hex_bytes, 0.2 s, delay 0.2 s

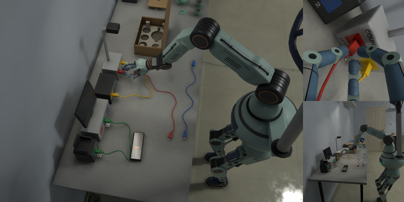R -136 1272 997, -85 50 14, -11 -44 89, 18, tips 0 -18 146, 14 8 146, -15 9 146. Base. Camera 1338, 1 85 53, 100 -1 0

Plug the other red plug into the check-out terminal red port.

8836F25FC92386D741C97800800800800800800800800800800800800
